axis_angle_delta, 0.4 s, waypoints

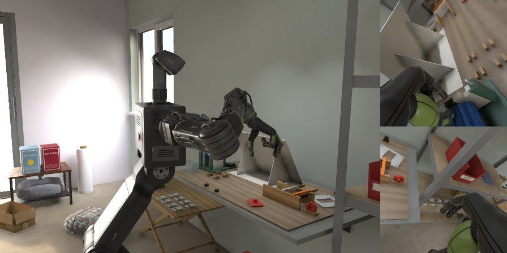R 336 -321 315, 1 0 -100, 94 -33 0, 67, tips 15 6 124, 24 87 125, 6 87 125, -10 40 66, -21 39 60. L 496 536 133, 19 2 -98, -40 92 -6, 11, tips 14 -29 124, 15 -65 125, 6 -44 66, -10 -41 60, -22 -40 54. Base. Camera -242 -1333 571, 28 95 -14, 96 -29 0

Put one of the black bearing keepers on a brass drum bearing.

right position: 0.0 0.0 0.0; gripper: 6.6; thumb: 0.0 0.0 0.0; index: 0.0 0.0 0.0; middle: 0.0 0.0 0.0; ring: 0.0 0.0 -0.1; little: 0.0 0.0 -0.1
left position: 0.0 0.0 1.6; gripper: 1.2; thumb: 0.0 0.2 0.0; index: 0.0 0.1 0.0; middle: 0.0 0.1 0.6; ring: 0.0 -0.1 0.3; little: 0.0 0.1 0.4
base: 0.0 0.0 0.0
